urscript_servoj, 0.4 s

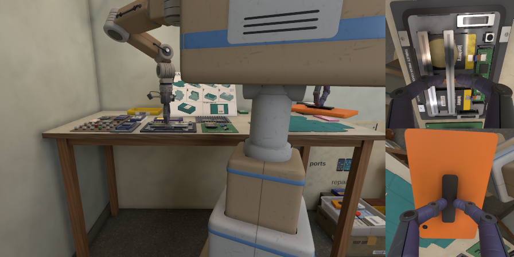R joints 112 19 -116 117 -64 9 36, 333 -165 939, 0 0 -100, -87 50 0, 10, tips 0 -13 144, 0 14 145. L joints 90 82 -120 122 -64 -16 -30, 224 448 824, 0 0 -100, 92 39 0, 17, tips 0 18 130, 0 -16 131. Torso joints 522. Base. Camera -551 -9 1029, 89 38 -25, 39 -92 1
servoj([1.9488, 0.3282, -2.0239, 2.0378, -1.1247, 0.1563, 0.6220]) # right
rq_move(235) # right
set_thumb([0.000, -0.013, 0.144]) # right
set_index([0.000, 0.014, 0.145]) # right
servoj([1.5791, 1.4364, -2.0913, 2.1377, -1.1099, -0.2752, -0.5297]) # left
rq_move(220) # left
set_thumb([0.000, 0.018, 0.130]) # left
set_index([0.000, -0.016, 0.131]) # left
set_torso([0.522])
set_base([0.000, 0.000, 0.0000])

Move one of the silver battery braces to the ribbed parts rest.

servoj([1.9496, 0.3278, -2.0232, 2.0389, -1.1251, 0.1565, 0.6231]) # right
rq_move(255) # right
set_thumb([0.000, 0.023, 0.119]) # right
set_index([0.000, -0.035, 0.103]) # right
servoj([1.5595, 1.4255, -2.0980, 2.1219, -1.0832, -0.2836, -0.5396]) # left
set_index([0.000, -0.016, 0.130]) # left
set_base([0.000, 0.000, -0.0005])
